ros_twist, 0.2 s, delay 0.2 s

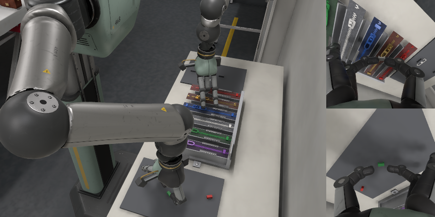R 385 -333 29, -2 2 -100, -78 62 3, 26, tips 0 -23 129, 23 103 129, 0 21 130, -23 103 129. L 390 67 106, 2 -2 -100, -47 88 -2, 10, tips 0 17 129, 23 -91 138, 0 -11 131, -23 -91 139. Base. Camera 511 -760 761, -23 70 -67, 95 31 0

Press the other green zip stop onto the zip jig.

right_twist: {linear: {x: 0.000, y: 0.000, z: 0.000}, angular: {x: 0.00, y: 0.00, z: 0.00}}
right_gripper: {position: 0.026}
right_thumb: {thumb_x: 0.000, thumb_y: 0.000, thumb_z: 0.000}
right_index: {index_x: 0.000, index_y: 0.000, index_z: 0.000}
right_middle: {middle_x: 0.000, middle_y: 0.000, middle_z: 0.000}
right_ring: {ring_x: 0.000, ring_y: 0.000, ring_z: 0.000}
left_twist: {linear: {x: -0.076, y: -0.164, z: -0.083}, angular: {x: -0.01, y: -0.03, z: -0.81}}
left_gripper: {position: 0.000}
left_thumb: {thumb_x: 0.000, thumb_y: 0.000, thumb_z: 0.000}
left_index: {index_x: 0.000, index_y: 0.000, index_z: 0.000}
left_middle: {middle_x: 0.000, middle_y: 0.000, middle_z: 0.000}
left_ring: {ring_x: 0.000, ring_y: 0.000, ring_z: 0.000}
cmd_vel: {linear: {x: 0.000, y: 0.000}, angular: {z: 0.00}}
